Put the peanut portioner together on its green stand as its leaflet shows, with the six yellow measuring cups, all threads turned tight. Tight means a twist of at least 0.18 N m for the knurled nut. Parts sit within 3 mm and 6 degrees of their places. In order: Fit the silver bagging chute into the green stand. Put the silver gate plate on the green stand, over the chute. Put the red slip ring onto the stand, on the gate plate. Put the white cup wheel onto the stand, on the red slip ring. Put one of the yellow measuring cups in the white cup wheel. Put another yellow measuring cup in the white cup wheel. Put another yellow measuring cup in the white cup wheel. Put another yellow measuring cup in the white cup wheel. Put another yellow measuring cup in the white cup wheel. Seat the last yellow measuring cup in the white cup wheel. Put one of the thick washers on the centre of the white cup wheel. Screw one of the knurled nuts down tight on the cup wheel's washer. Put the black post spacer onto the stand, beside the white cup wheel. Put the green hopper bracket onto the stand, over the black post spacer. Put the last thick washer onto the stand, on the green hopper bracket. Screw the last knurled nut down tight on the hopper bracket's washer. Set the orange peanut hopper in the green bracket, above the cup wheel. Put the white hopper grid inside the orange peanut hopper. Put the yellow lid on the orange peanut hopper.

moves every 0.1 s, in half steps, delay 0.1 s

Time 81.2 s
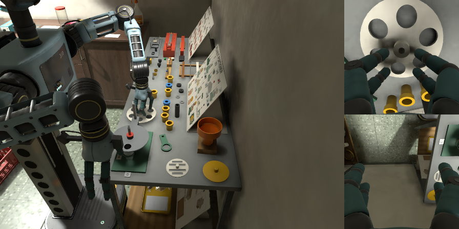C540 R457620338500600500507500600112t519434631i519566631m481566631r481434631e384579319 L463681476500600500544500590038t519527631i519473631m481472631r481528631e440590540

hold
hold
Lt500494500i500507500m500507500r500493500
L497500503t500488500i500513500m500513500r500487500
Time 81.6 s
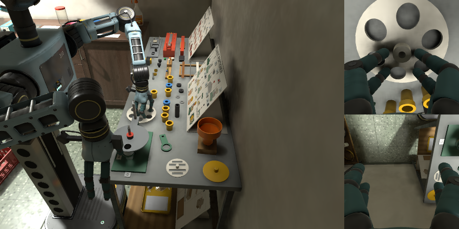C540 R457620338500600500507500600112t519434631i519566631m481566631r481434631e384579319 L463684476500600500544500590038t519527631i519473631m481472631r481528631e441592539

Lt500493500i500506500m500507500r500493500
Lt500496499i500508498m500507498r500493498
Lt500492496i500514494m500511495r500489495
L499500502t500488495i500521491m500517492r500483492
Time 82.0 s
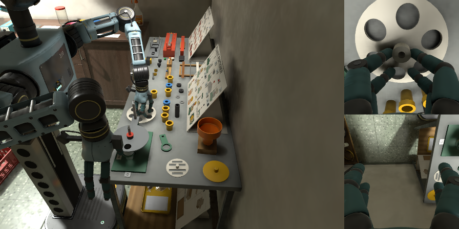C540 R457620338500600500507500600112t519434631i519566631m481566631r481434631e384579319 L463684476500600500544500590024t519520631i519480632m481482631r481518631e441592539

Li500519492m500514494r500486494
Lt500487496i500520492m500509496r500491496
Lm500506498r500494498
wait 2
L499480502
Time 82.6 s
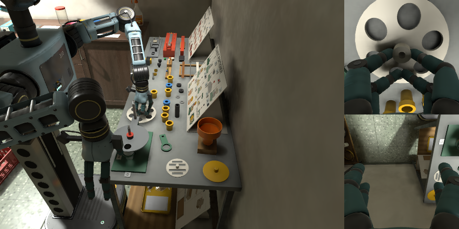C540 R457620338500600500507500600112t519434631i519566631m481566631r481434631e384579319 L463684476500600500544500590022t519519630i519481631m481494626r481506626e441592539

L497460500
L498426493e489464506
L496400486e487452502
L497378473
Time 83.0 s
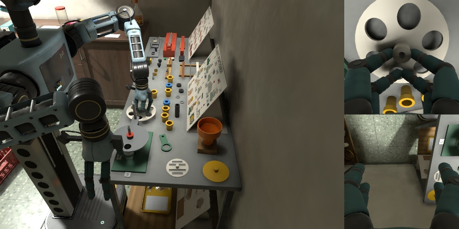C540 R457620338500600500507500600112t519434631i519566631m481566631r481434631e384579319 L463680476500600500544500590022t519519630i519481631m481494627r481506627e440589540

L496366465
L497360458
L497356455
L497356455
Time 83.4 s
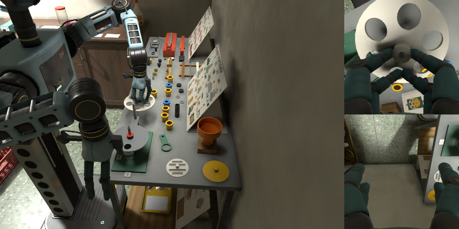C540 R457620338500600500507500600112t519434631i519566631m481566631r481434631e384579319 L463660471501600500544500590022t519519631i519481631m481494627r481506627e438581540

L495358454
L494366445e499442455
L493380431
L494418405
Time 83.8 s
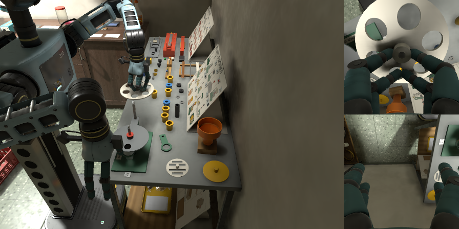C540 R457620338500600500507500600112t519434631i519566631m481566631r481434631e384579319 L463638464500600500544500590022t519519631i519481631m481494627r481506627e437572535

L491460382
L491492363500498500500
L489510356
L490518355
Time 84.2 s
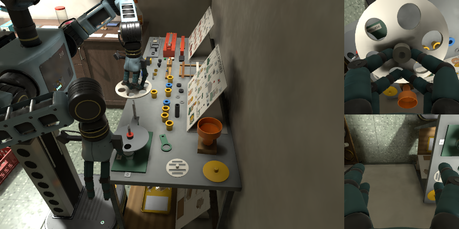C540 R457620338500600500507500600112t519434631i519566631m481566631r481434631e384579319 L462628447500600500543500590022t519519631i519481631m481494627r481506627e441566520

L489522356
L490530362
L490538373
L493546404
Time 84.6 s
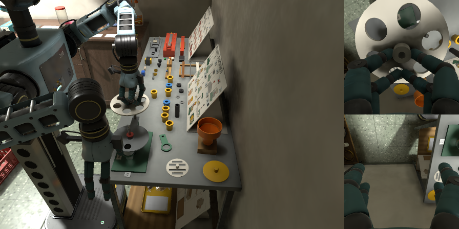C540 R457620338500600500507500600112t519434631i519566631m481566631r481434631e384579319 L461631424500600501543499590022t519519630i519481631m481494627r481506627e445568498

L494548439
L496536470
hold
L498508499
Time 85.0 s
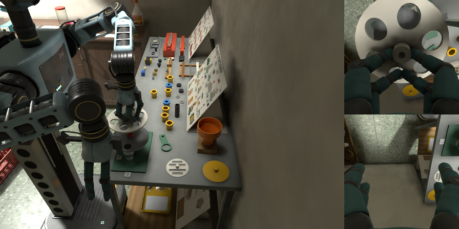C540 R457620338500600500507500600112t519434631i519566631m481566631r481434631e384579319 L461638412500600501543499590022t519519630i519481631m481494627r481506627e445572486

hold
hold
hold
L497500503
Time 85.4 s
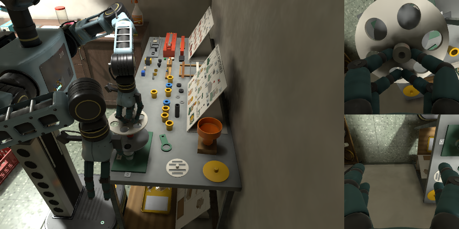C540 R457620338500600500507500600112t519434631i519566631m481566631r481434631e384579319 L461640411500600500543500590022t519519630i519481631m481494627r481506627e445573485

L499504504499496502500
L498508506499494502500
L499512504499492502500
L497512503
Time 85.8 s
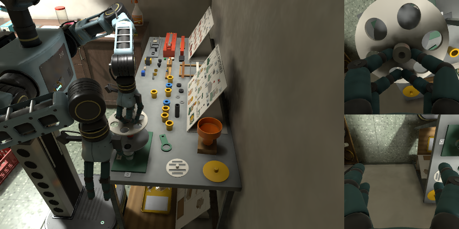C540 R457620338500600500507500600112t519434631i519566631m481566631r481434631e384579319 L461640411500600500542500591022t519519630i519481631m481494627r481506627e445573486

L497514503497496500500
L497514503
L497514503
L497514503
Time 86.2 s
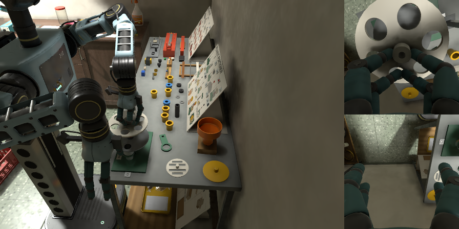C540 R457620338500600500507500600112t519434631i519566631m481566631r481434631e384579319 L461643411499600499539501592022t519519630i519481631m481494627r481506627e445574486

L497514503
L497514503
L497512503
L497512503
